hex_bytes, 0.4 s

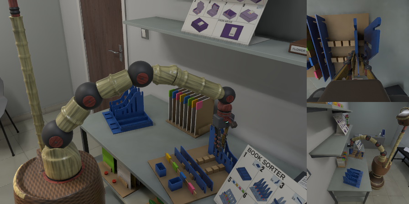R 328 798 1130, 0 100 0, 92 0 38, 15. Base. Camera 917, 0 44 90, 100 1 0

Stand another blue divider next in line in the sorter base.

8007FA818800800800FFF800800800
